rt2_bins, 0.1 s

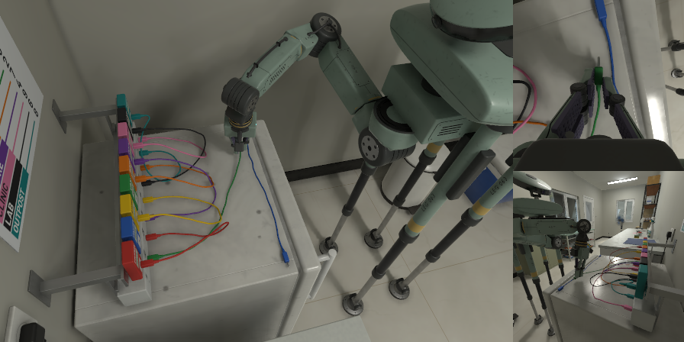R 586 -168 41, -7 -25 -97, -96 28 0, 11. Base. Camera 761 526 821, -20 -59 -78, -96 26 5

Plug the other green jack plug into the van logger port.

0 130 137 134 128 128 150 255 128 128 128
